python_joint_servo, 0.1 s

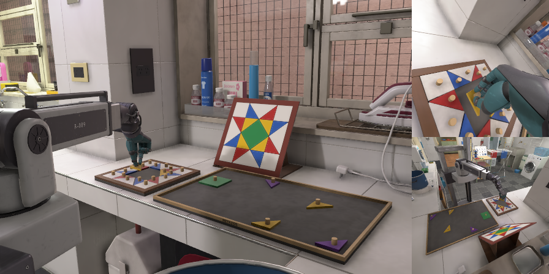R joints -12 86 54 3 -50 -6, 672 158 932, 0 -1 -100, 96 29 0, 6, tips 14 37 122, 23 58 122, 6 57 123, -8 30 71, -17 31 63. Torso joints 665. Base. Camera -388 -659 1307, 87 44 -21, 44 -90 -3
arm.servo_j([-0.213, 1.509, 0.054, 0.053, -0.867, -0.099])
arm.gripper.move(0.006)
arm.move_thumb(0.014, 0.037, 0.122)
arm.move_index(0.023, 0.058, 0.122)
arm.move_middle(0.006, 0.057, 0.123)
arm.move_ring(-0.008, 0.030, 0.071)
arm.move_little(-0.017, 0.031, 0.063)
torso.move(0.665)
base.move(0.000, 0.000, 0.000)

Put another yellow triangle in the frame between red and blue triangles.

arm.servo_j([-0.246, 1.497, 0.056, 0.034, -0.854, -0.059])
arm.gripper.move(0.000)
arm.move_thumb(0.014, 0.041, 0.120)
arm.move_index(0.024, 0.056, 0.121)
arm.move_middle(0.006, 0.055, 0.122)
arm.move_ring(-0.008, 0.030, 0.069)
arm.move_little(-0.017, 0.032, 0.065)
